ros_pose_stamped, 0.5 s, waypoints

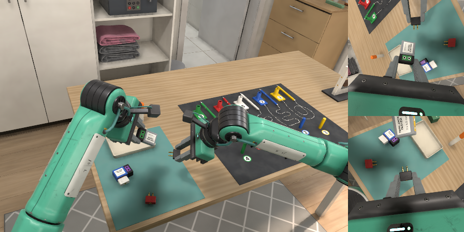R 594 68 904, 40 46 -80, 91 -28 29, 29. L 623 187 977, 36 -42 -84, -74 42 -53, 34. Camera 58 292 1493, 74 -27 -62, -28 -96 8
right_pose: {position: {x: 0.5938, y: 0.0681, z: 0.9044}, orientation: {x: -0.736, y: -0.597, z: -0.315, w: 0.055}}
right_gripper: {position: 0.0290}
left_pose: {position: {x: 0.6233, y: 0.1869, z: 0.9773}, orientation: {x: -0.458, y: 0.842, z: -0.280, w: 0.061}}
left_gripper: {position: 0.0343}

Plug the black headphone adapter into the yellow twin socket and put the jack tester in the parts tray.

right_pose: {position: {x: 0.6185, y: 0.0706, z: 0.9312}, orientation: {x: -0.613, y: -0.724, z: -0.314, w: 0.036}}
right_gripper: {position: 0.0190}
left_pose: {position: {x: 0.6232, y: 0.1870, z: 0.9774}, orientation: {x: -0.457, y: 0.842, z: -0.280, w: 0.061}}
left_gripper: {position: 0.0243}
